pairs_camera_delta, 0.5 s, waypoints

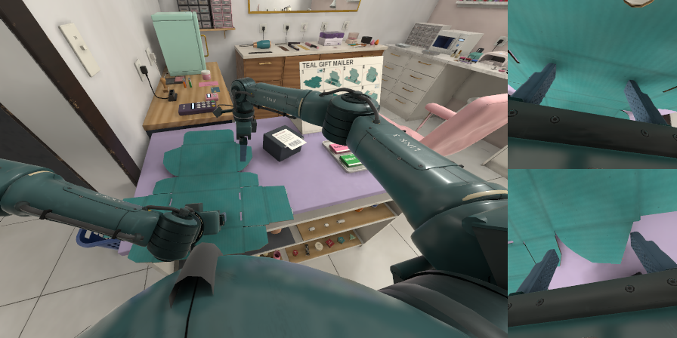R -43 -74 632, -6 76 65, -10 -65 75, 101. L -140 139 480, -5 15 99, -100 7 -6, 96. Base. Head -14 46. Camera 459, 0 -70 -72

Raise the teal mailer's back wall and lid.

R: position x=+6 y=-11 z=-64 rotation rx=+0.5 ry=-5.3 rz=+6.1 grip=-58 | L: position x=-1 y=+5 z=+8 rotation rx=-0.8 ry=+0.4 rz=-0.8 grip=-1 | base forward=+0 left=+0 turn_left=+0.0
